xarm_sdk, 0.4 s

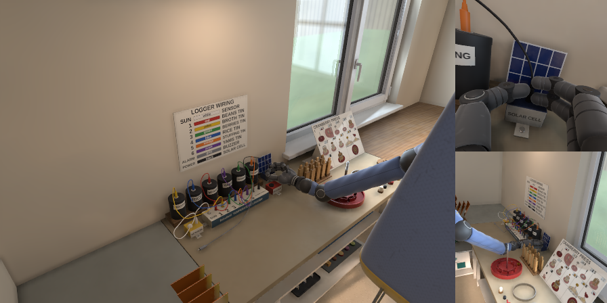R 1023 -289 67, 99 13 -6, 14 -97 18, 1, tips 0 -14 160, 15 10 160, -15 11 162. Base. Camera -91 650 937, 76 -45 -46, -52 -85 -3
arm.set_servo_cartesian([1023.5, -289.5, 67.3, 107.7, -79.4, 79.9])
arm.set_gripper_position(6)
arm.move_thumb(0.0, -13.6, 159.7)
arm.move_index(15.2, 9.7, 159.5)
arm.move_middle(-15.2, 10.6, 161.5)
base.move(0.0, 0.0, 0.0)

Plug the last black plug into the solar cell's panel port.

arm.set_servo_cartesian([1021.9, -288.9, 59.5, 109.6, -79.1, 78.0])
arm.set_gripper_position(0)
arm.move_thumb(0.0, 5.2, 146.3)
arm.move_index(15.2, -4.3, 151.5)
arm.move_middle(-15.2, -6.5, 151.1)
base.move(-0.1, -0.1, 0.0)
